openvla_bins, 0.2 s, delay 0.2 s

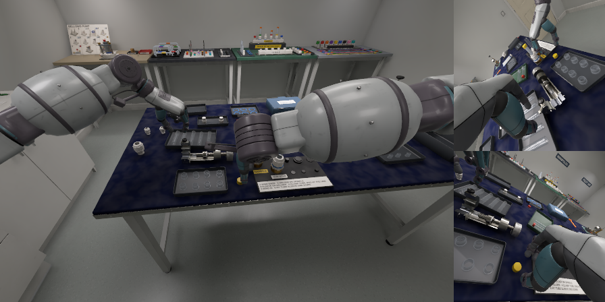R 64 71 588, 0 77 64, 24 -62 74, 40, tips 21 28 153, 34 88 155, 9 88 154. L -197 -88 696, -1 61 79, -100 2 -4, 17, tips 21 -32 153, 23 -84 155, 8 -54 92. Base. Head -1 40. Camera 494, 0 -76 -65

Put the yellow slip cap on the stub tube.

128 128 128 128 128 128 86 128 128 128 128 128 128 128 128 128 128 128 128 128 128 128 37 128 128 128 128 128 128 128 128 128 128 128 128 128 128
